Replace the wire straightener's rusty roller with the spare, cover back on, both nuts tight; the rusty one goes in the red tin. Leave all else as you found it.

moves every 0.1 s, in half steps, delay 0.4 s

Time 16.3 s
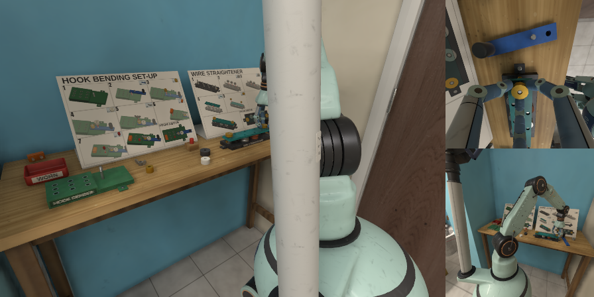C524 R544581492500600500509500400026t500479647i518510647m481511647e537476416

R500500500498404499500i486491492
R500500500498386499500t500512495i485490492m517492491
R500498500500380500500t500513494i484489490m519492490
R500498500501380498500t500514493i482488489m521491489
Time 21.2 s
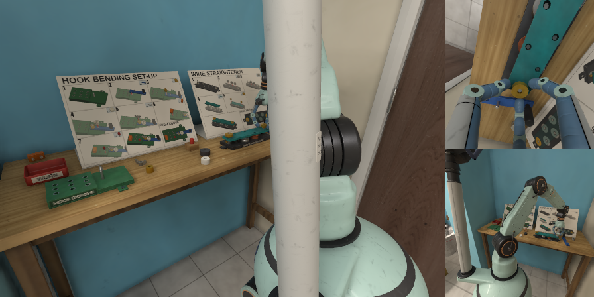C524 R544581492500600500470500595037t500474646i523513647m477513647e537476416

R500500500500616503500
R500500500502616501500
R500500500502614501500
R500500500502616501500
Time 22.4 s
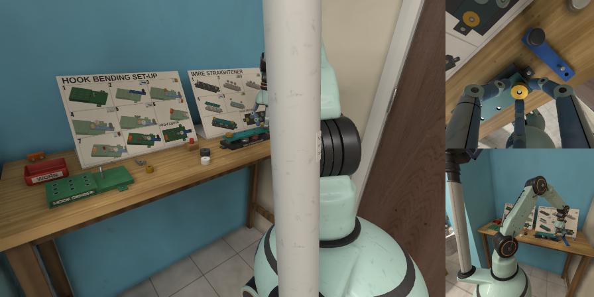C524 R544581492500600500574500432037t500474646i523513647m477513647e537476416

R500500500500524500500
R500500500500504500500
hold
Rt500505500i496498500m505498500
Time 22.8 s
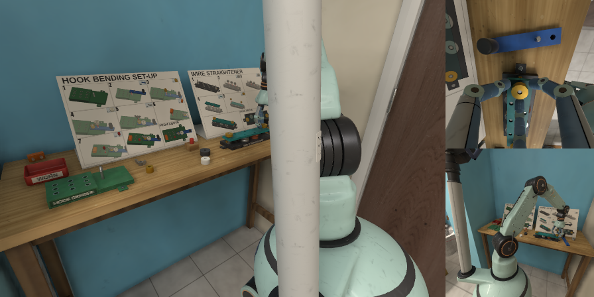C524 R544581492500600500510500401037t500474646i523513647m477513647e537476416

hold
R500500500500498500500t500505500i496498500m505497500
R500500500500496500500t500505500i496498500m505497500
R500500500500496500500t500505500i496498500m502499500
R500500500500492500500t500502499i496498498m504498498
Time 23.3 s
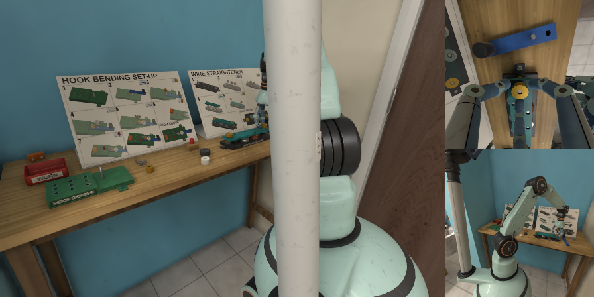C524 R544581492500600500509500400032t500477646i521512647m479512647e537476416

R500500500500480500500t500508496i489494494m512493494
R500500500498442499500t500511494i485491492m516491491
R500500500500404497500i487492493
R500498500500386497500t500511495i486491493m517492492
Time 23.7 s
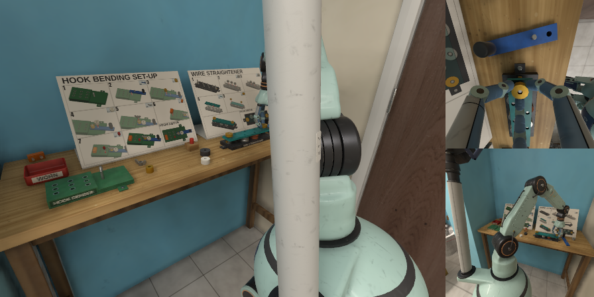C524 R544581492500600500511500401026t500481647i519511647m481511647e537476416

R501498498498382499500t500512494i485490491m518491490
R500498500498382499500t500514493i483490490m520490489
R500498500498380499500t500515492i482490489m521489488
R501498498501382498500t500515493i482490490
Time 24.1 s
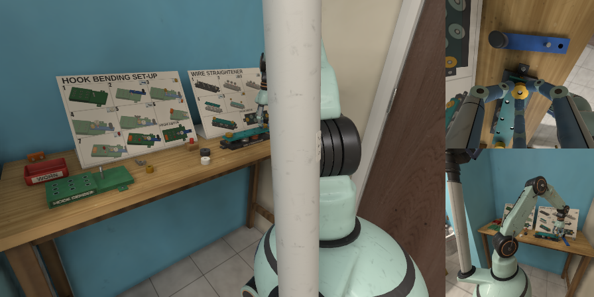C524 R544581492500600500559500420023t500481646i517510646m482510646e537476416

R501498498501382498500
R503498500498384499500
R503498500498382499500
R502498501500382497500
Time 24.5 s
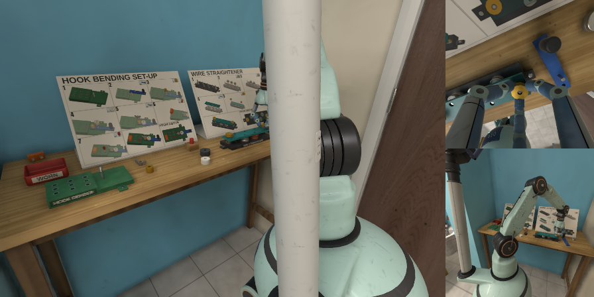C524 R544581492500600500600500497022t500481646i517509646m482510646e537476416

R502498501500382497500
R502498501500382497500
R502498501500384497500
R502498501500382497500
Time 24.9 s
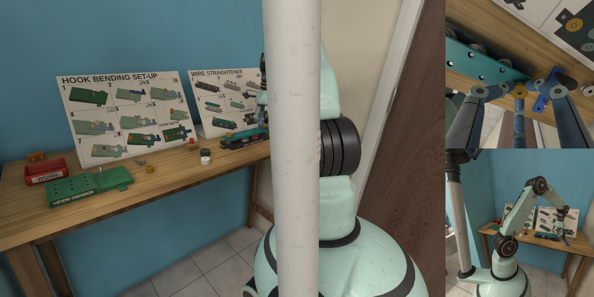C524 R544581491500600500566500575022t500481646i517509646m483509646e537476416

R502498501498382499500
R502498501498382499500
R502498501501380498500
R500498503501382498500
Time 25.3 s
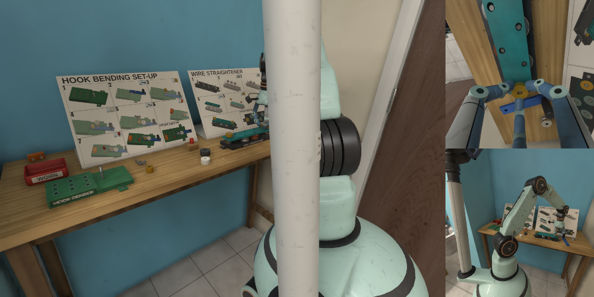C524 R544581491500600500482500598022t500481646i517509646m483510646e537476416

R500498503500382497500
R500498503500380497500
R500498503500382497500
R500498503498382499500
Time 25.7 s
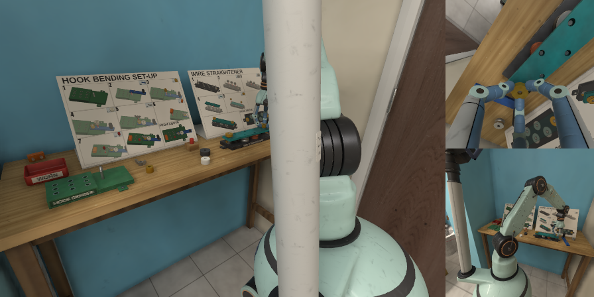C524 R544581491500600500418500557022t500481646i517509646m483510646e537476416

R499498502498382499500
R499498502501384498500
R500498500501390498500
R500498500500434500500
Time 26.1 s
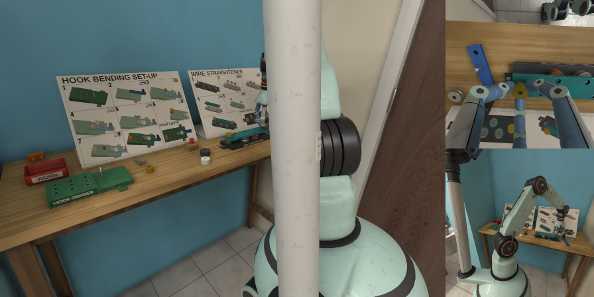C524 R544581491500600500408500461022t500482646i517509646m483510646e537476416

R500498500500476500500
Rt500512494i484492492m518490490
Rt500510495i488494494m515492492
hold
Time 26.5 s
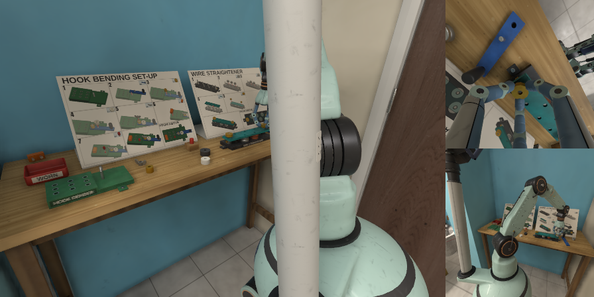C524 R544581492500600500459500409022t500482646i517509646m483510646e537476416

hold
Ri487494494
R500496500
hold
Rt500511495i486493493m516491492
Rt500513494i484492492m518490490
Rt500514493i482491490m520489488
Rt500507497i491495496m510494495
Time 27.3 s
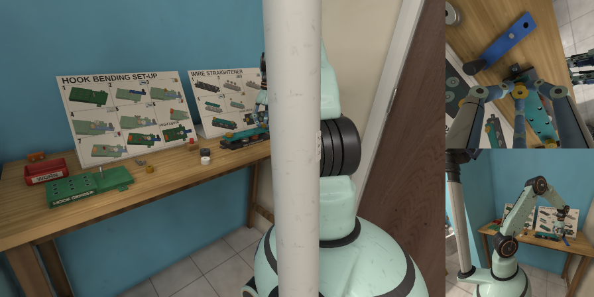C524 R544581492500600500469500405023t500481646i517510646m483510646e537476416

Rt500499500i500500501m500500501
R500498500500512500500t500498500i502501500m498501500
R500498500500530500500t500496500i503502500m497502500
R500500500500556500500t500496500i503502499m497502499
R500500500500590500500
R500500500500610503500m498501500
R500500500500614503500t500499500
R500500500502614501500t500498500i501501500
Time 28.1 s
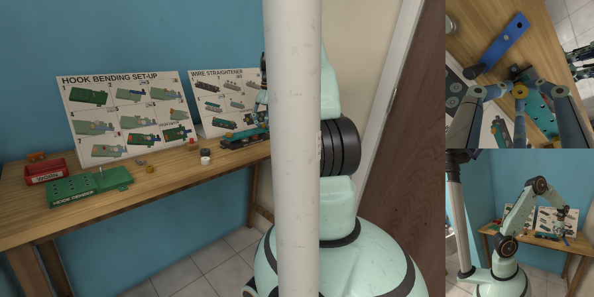C524 R544580492500600500447500415031t500477646i520512646m479512647e537476416

R498502499502614501500
R498500499500616503500i501501501
R500500500500614503500
R502500501500616503500
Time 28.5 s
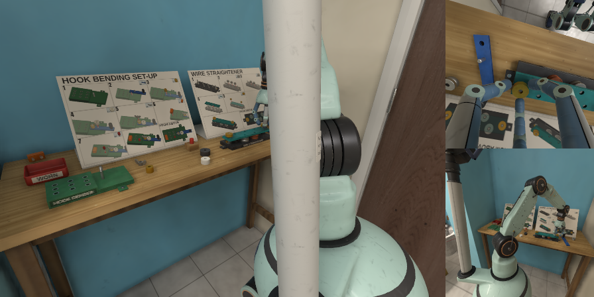C524 R544580492500600500401500483034t500475646i522513646m478513647e537476416

R500500500500614503500
R500500500499616502500
R500500500500616500500
R500500500502616501500
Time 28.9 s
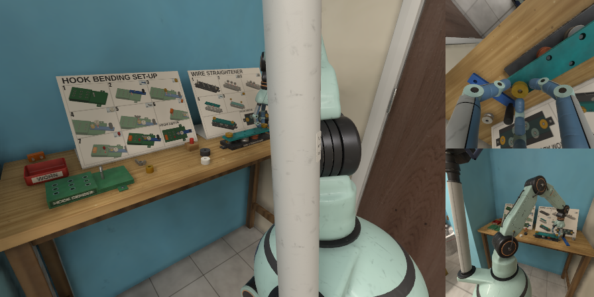C524 R544581492500600500417500556036t500474646i523514647m478513647e537476416

R500500500502616501500
R500500500500616503500
R500500500500616503500
R500500500502616501500
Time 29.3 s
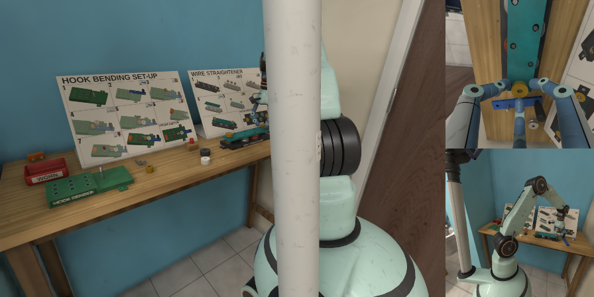C524 R544581492500600500501500600036t500474646i523514647m478513647e537476416

R500500500502616501500
R500500500502616501500
R500500500502616501500
R500500500502616501500
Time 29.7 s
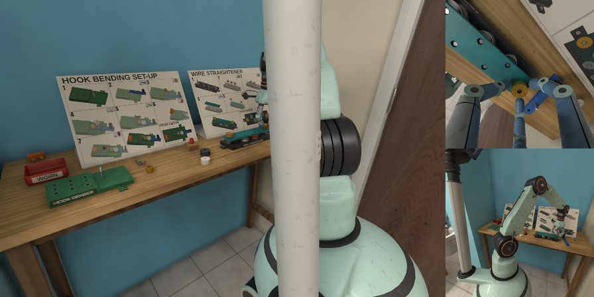C524 R544581492500600500577500563036t500474646i523514647m478513647e537476416

R500500500500616503500
R500500500500614503500
R500500500502616501500
R500500500502616501500
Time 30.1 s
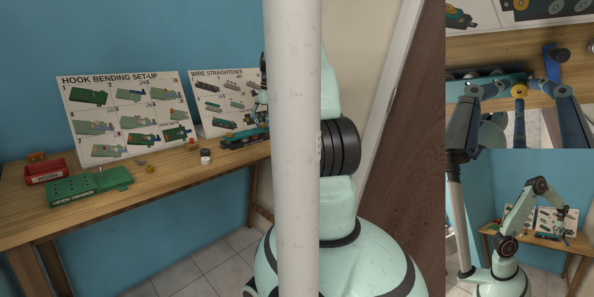C524 R544581492500600500598500480036t500474646i523514647m478513647e537476416

R500500500502616501500
R500500500500590500500
R500500500500542500500
hold
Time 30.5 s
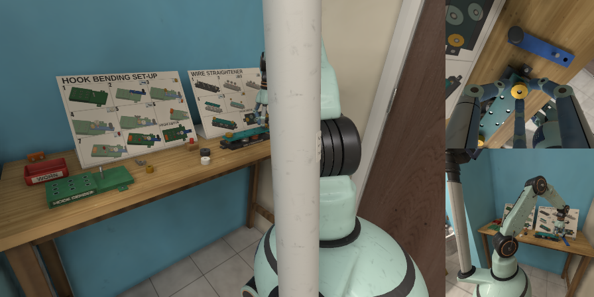C524 R544581492500600500557500418036t500474646i523514647m478513647e537476416

hold
R500500500500500500500
hold
Rt500504501i495497500m504497500
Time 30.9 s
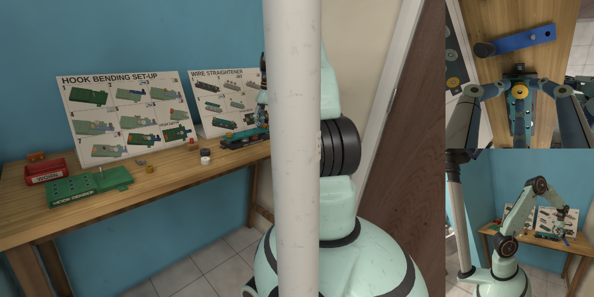C524 R544581492500600500509500400036t500474646i523514647m478513647e537476416

hold
R500500500500498500500t500505500i495497500m505497500
R500500500500496500500t500506500i495497500m501500500
R500500500500492500500t500506500i495497500
R500500500500490500500t500503499i496497498m505497498
R500500500500464500500t500507496i490494494m513493494
R500502500498420499500t500511494i485490491m518491491
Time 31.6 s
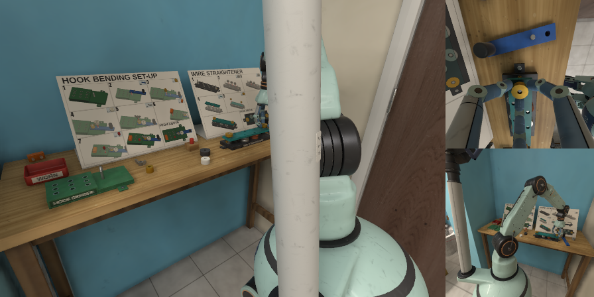C524 R544581492500600500509500400027t500479647i518511647m480511647e537476416

R500500500498392499500m517492492
R500498500498384499500t500512495i485490492m517492492
R501498498500382497500t500513494i483489490m519491491
R501500498501380498500t500515493i481488489m521490489
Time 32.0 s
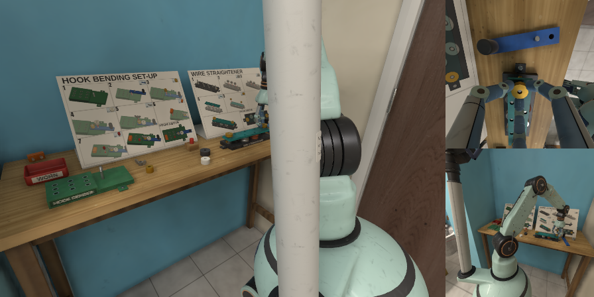C524 R544581492500600500531500405024t500481647i516510647m481510647e537476416

R500500500498382499500t500516492i480488488m522490488
R502498501498384499500
R502498501498382499500m521490489
R503498500500382497500
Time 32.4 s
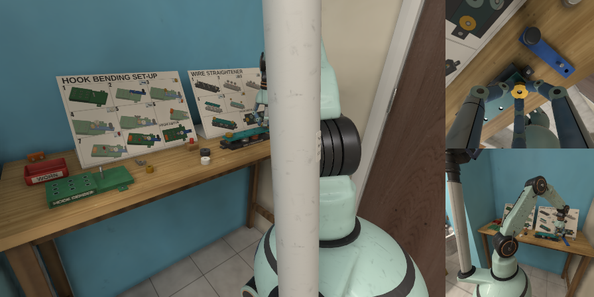C524 R544581492500600500593500464023t500481646i516510647m482509646e537476416

R502498501500382497500
R502498501498382499500
R502500501498380499500
R502500501501380498500
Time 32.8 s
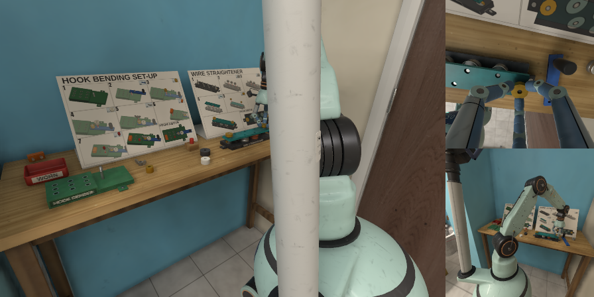C524 R544581492500600500592500539023t500481646i516510647m482509646e537476416

R502498501501382498500
R502498501500382497500
R502498501500382497500
R502498501498384499500
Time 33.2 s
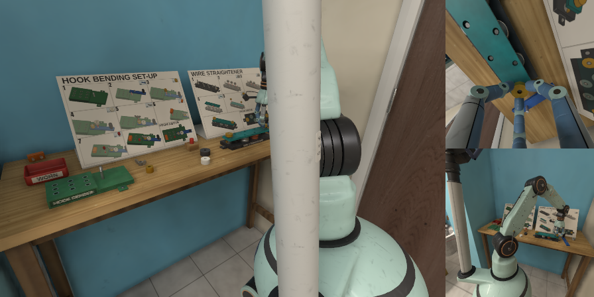C524 R544581491500600500516500599023t500481646i516510647m482509646e537476416

R502498501498384499500
R502498501500382497500
R500498500500382497500
R500498500500384497500
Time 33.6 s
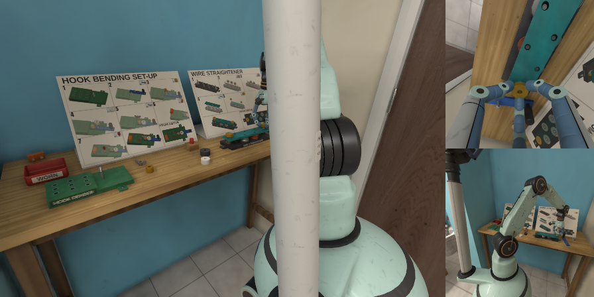C524 R544581491500600500433500574023t500481646i516510647m482509646e537476416

R502500501501382498500
R500498500501384498500
R500498500500384497500i480487488m521491489
R500500500500380497500
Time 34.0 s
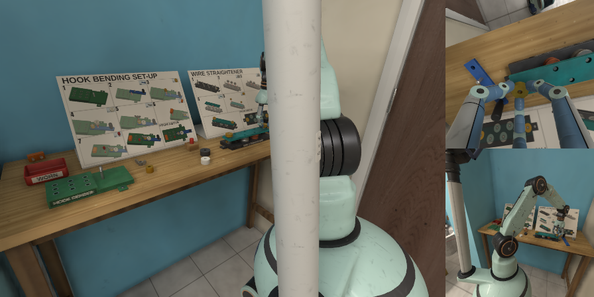C524 R544580491500600500400500494023t500481646i516510647m482510647e537476416

R500498500498408499500
R500498500500456500500
R500500500500488500500t500513494i483488490m519492491
Rt500510496i486490492m516494493
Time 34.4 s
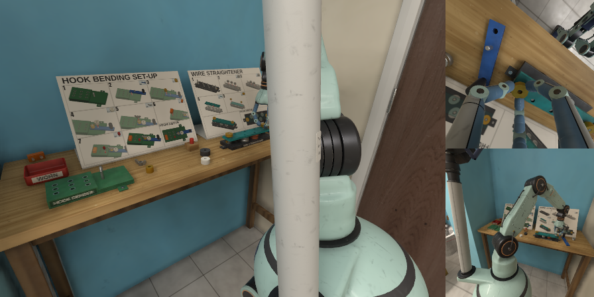C524 R544580492500600500442500419023t500481646i516510647m482510647e537476416

hold
Rt500505498i492495497m508497497
Rt500501500i499500500m500499500
R502500501500512500500t500498500i501501500m498501500
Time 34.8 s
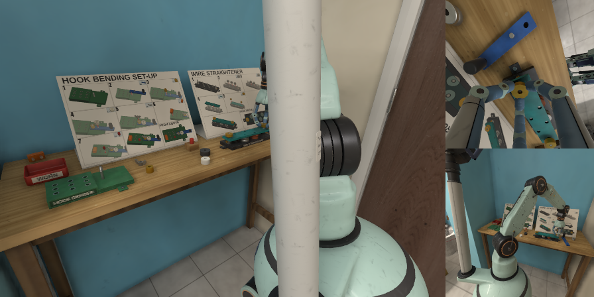C524 R544580492500600500469500405023t500481646i517510647m482510647e537476416

R500500500500530500500t500496499i503502499m497502499
R500500500500558500500t500494499i505503499m496502499
R500500500502590501500t500495500
R500500500502610501500
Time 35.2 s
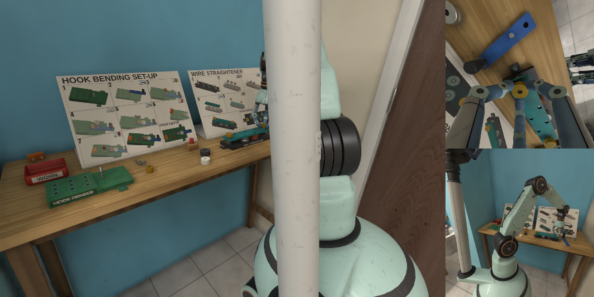C524 R544580492500600500466500406026t500479647i518511647m481511647e537476416

R500500500502614501500
R500500500500616503500
R500500500500616503500
R500500500500618503500
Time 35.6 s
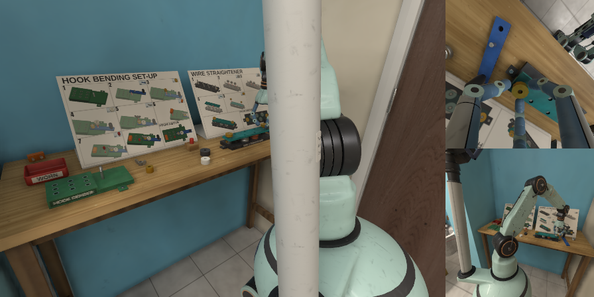C524 R544580492500600500418500443036t500474646i523513646m477513646e537476416

R500500500502616501500
R500500500502616501500
R500500500500616503500
R500500500500616503500
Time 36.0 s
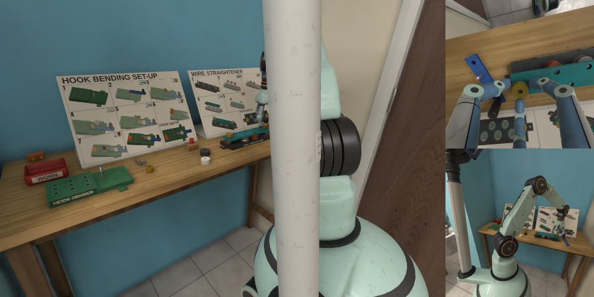C524 R544580492500600500402500517037t500474646i523513646m477513646e537476416

R500500500500616503500
R500500500500618503500
R500500500500618503500
R500500500502616501500
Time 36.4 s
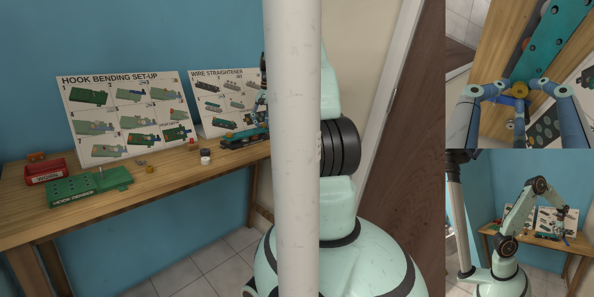C524 R544580492500600500450500587037t500474646i523513646m477513646e537476415

R500500500502618501500
R500500500500590503500
R500500500499542502500
hold
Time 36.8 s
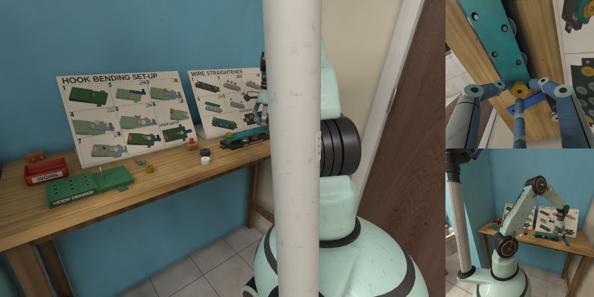C524 R544580492500600500546500589037t500474646i523513646m477513646e537476416

R500500500
hold
hold
hold
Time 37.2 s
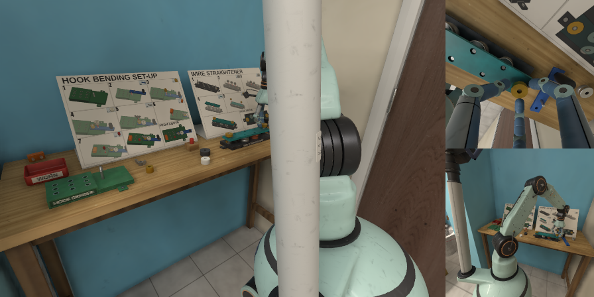C524 R544580492500600500578500563037t500474646i523513646m477513646e537476416

R500502500
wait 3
Rt500505500i496498500m504498500
R500500500501498498500
Rt500505500i496498500m504498500
R500500500500496500500t500505500i496497500m504498500
R500500500500492500500t500500501i496497500m504498500
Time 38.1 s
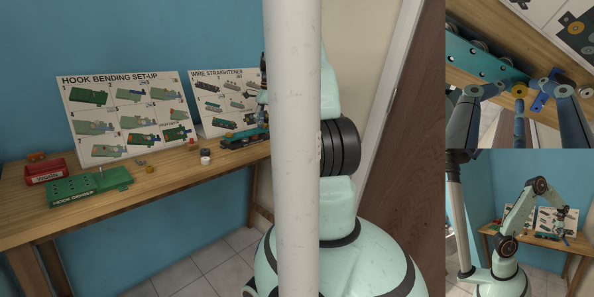C524 R544581492500600500577500563037t500474646i523513646m477513646e537476416

R500500500500482500500t500499500i500499500m504498500
R500500500500448500500t500505498i496498498m503498498
R500500500498412499500t500512495i489493494m510494495
R500500500498398499500t500517492i481488489m517491490
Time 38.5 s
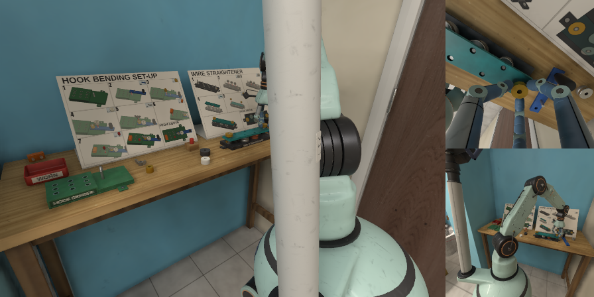C524 R544581491500600500576500565027t500479647i519511647m481511646e537476416

R500498500498394499500t500518492i480487488m519490489
R502498501501392498500t500517492
R502498501501394498500i481488489
R502496501500394497500m519490489
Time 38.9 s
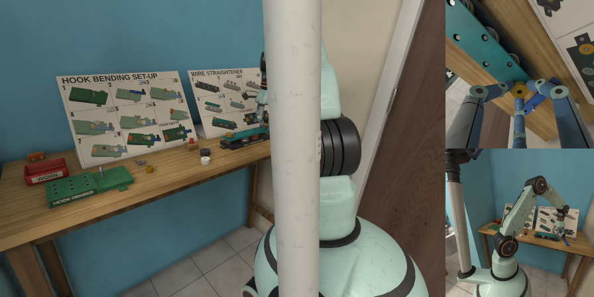C524 R544581491500600500538500593024t500480647i517511646m483509646e537476416

R502496501498394499500
R502496501498394499500
R502496501500392497500
R502496501500392497500
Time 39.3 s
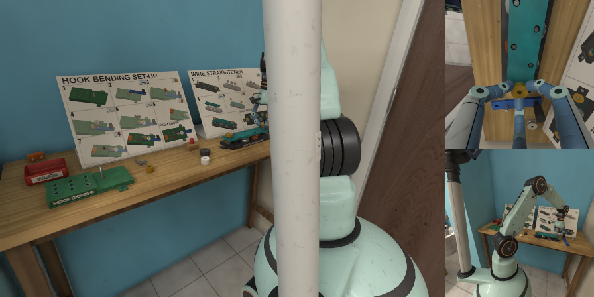C524 R544581491500600501469499595023t500481646i517510646m483509646e537476416

R500496500500394497500
R500496500501392498500
R500498500500394500500
R500498500498396499500
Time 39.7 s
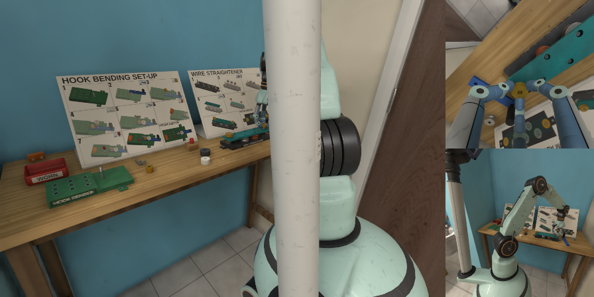C524 R544581491500600500410500543023t500481646i517510646m483510646e537476416

R500500500500402497500
R500500500500438497500
R500500500500478500500
hold
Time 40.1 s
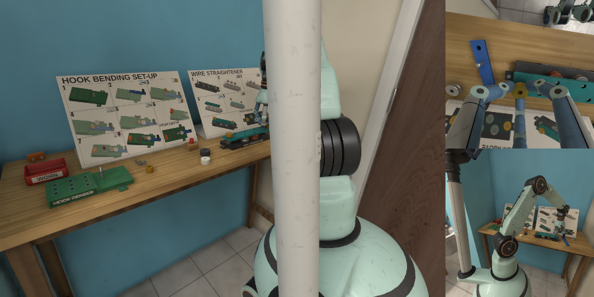C524 R544580492499600500410499456023t500481646i517510646m483510646e537476416

hold
R500494500
R500488500
R500482500m519488488
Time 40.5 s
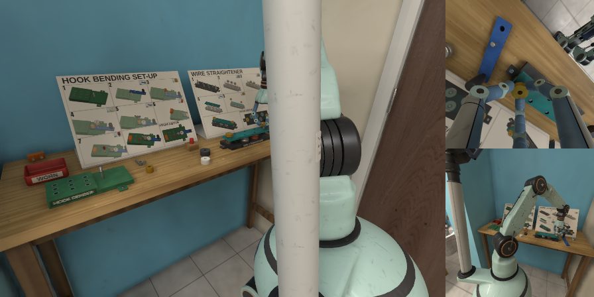C524 R544580492500600500433500426023t500481646i517510646m483510646e537476416

R501480496500506500500
R508480472500540500500
R517482446500578500500
R522488434502598501500
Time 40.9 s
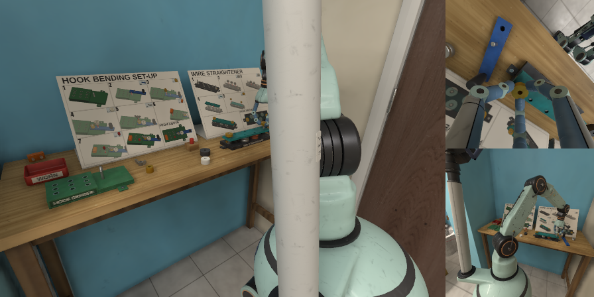C524 R544579492500600500433500426023t500481646i517510646m483510646e537476415

R522496432500604503500
R523508433499604502500
R521522439499594502500
R514544456499566502500
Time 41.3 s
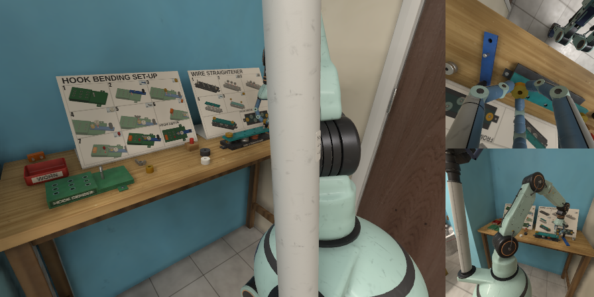C524 R547574484500600500409500458022t500481646i517510646m483510646e538469406

R507562480499534502500
R502564494498512499500t500513494i484491491m516490491
R500556500t500515493i482490490m518489490
R498536499500500500500i481489490m519489489
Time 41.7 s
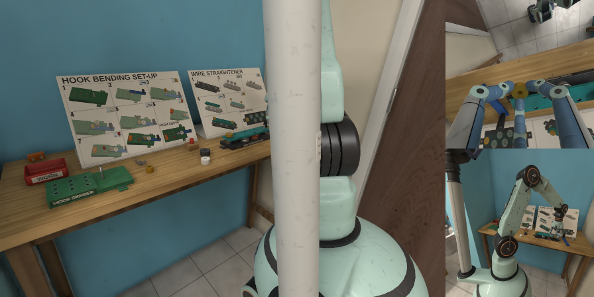C524 R551576471500600501403500522022t500481646i517510646m483510646e538466400

R500516500i481489489
R500506500t500513494i484490491m516490491
Rt500511495i487492493m513492493
R500502500
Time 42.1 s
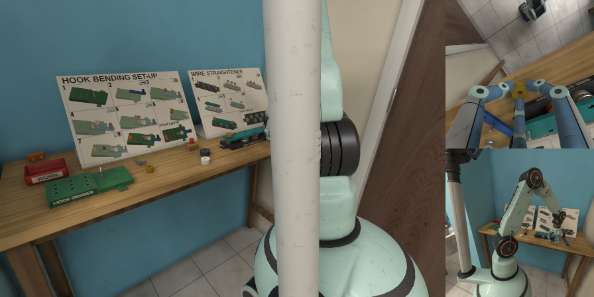C524 R552591469500600500407500537023t500481646i517510646m483510646e539469406

hold
Rt500512495i486492493m515491492
Rt500514494i484491492m517490491
Rt500515493i482489490m519489489
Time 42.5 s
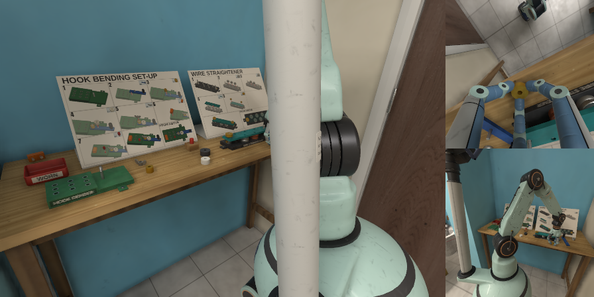C524 R552592468500600500407500537023t500481646i517510646m483510646e539470407

Rt500516492i481489489m520489488
Rt500512495i486492493m515491492
Rt500504499i495497498m505497498
Rt500499500i501501500m499500500
Rt500497500i503502500m497502500
Rt500495500i504502500m496502500
Rt500489500i509505500m491505500
Rt500491500i507504501m493504501
Rt500495500
Ri503501501
hold
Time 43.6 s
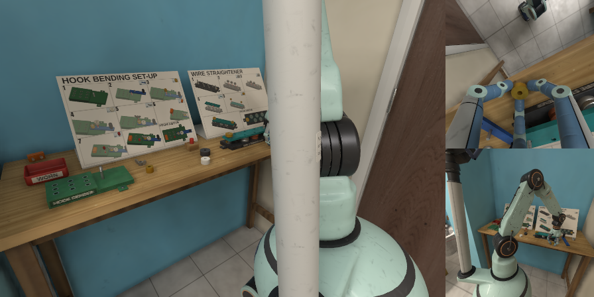C524 R552592468500600500407500537032t500476647i520512646m479512646e539470407

hold
Ri503501501
R500498500
R500486500i503501500
R500466500502504501500i501500500
R493436499506522502500i499500500
R484414497510544506500i499500500
